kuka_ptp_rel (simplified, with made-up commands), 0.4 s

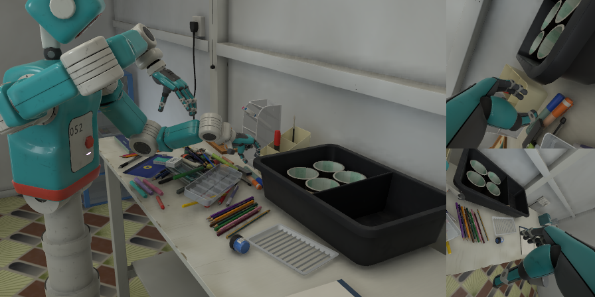R joints 117 10 -83 110 -100 98 -82, 297 48 292, 0 0 -100, 100 0 0, 63, tips 10 -8 81, 14 69 82, 3 70 83, -8 70 80, -19 69 68. L joints 19 28 -4 99 -15 -75 44, 401 318 93, 19 31 -93, -73 -59 -35, 24, tips 10 -14 82, 16 -48 83, 4 -48 83, -6 -27 43, -15 -26 39. Torso joints 430. Camera 666 -821 541, -27 90 -34, 96 29 0

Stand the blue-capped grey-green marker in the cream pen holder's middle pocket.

R: PTP_REL {A1 0.03, A2 0.07, A3 0.04, A4 0.16, A5 0.04, A6 0.04, A7 0.10}
L: PTP_REL {A1 3.38, A2 -1.67, A3 -2.16, A4 -16.35, A5 -2.53, A6 12.01, A7 2.45}
L: GRIP(24.5)
